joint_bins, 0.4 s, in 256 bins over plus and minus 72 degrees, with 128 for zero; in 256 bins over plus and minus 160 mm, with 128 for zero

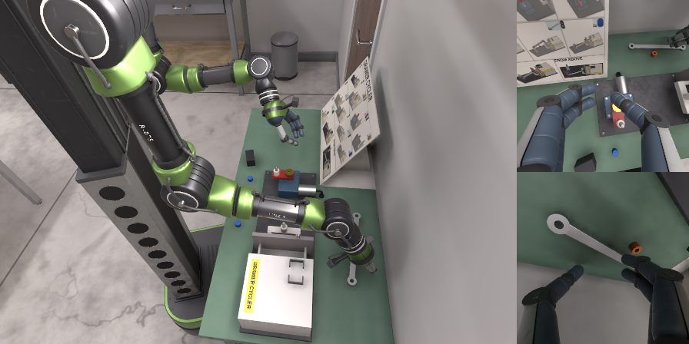R joints 19 -1 81 -16 -47 -112, 512 -337 53, 30 29 -91, -34 92 18, 53, tips 0 -36 145, 12 34 147, -12 34 146. L joints -16 -16 114 48 -80 62, 423 20 196, 50 -28 -82, -50 -86 -1, 20, tips 0 19 145, 12 -18 146, -12 -18 147. Torso joints 824. Base. Camera 224 -687 901, 6 64 -76, 98 -18 -8

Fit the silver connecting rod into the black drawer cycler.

117 119 133 102 156 117 107 128 128 128 128 128 128 128 128 128 128 128 128 128 128 128 40 128 128 128 128 128 128 128 128 128 128 128 128 128
